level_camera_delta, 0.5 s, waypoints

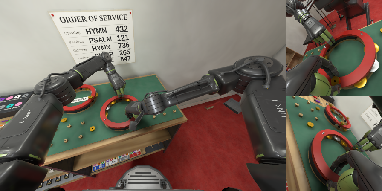R -52 458 271, 0 100 4, -80 -2 59, 21, tips 16 28 124, 23 66 125, 6 64 125, -10 43 56, -22 42 51. L -161 442 438, 0 100 -1, -68 1 73, 18, tips 15 -31 124, 24 -62 124, 6 -65 125, -10 -43 56, -22 -42 51. Base. Head 0 46. Camera 515, 0 72 70, 100 0 0

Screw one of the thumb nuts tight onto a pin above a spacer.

R500500500500500500485t499518494i499492498m500491496r500500500l501500500 L500498499499429502515t500508501i500493501m500493500r500501503l500500502 B500500500
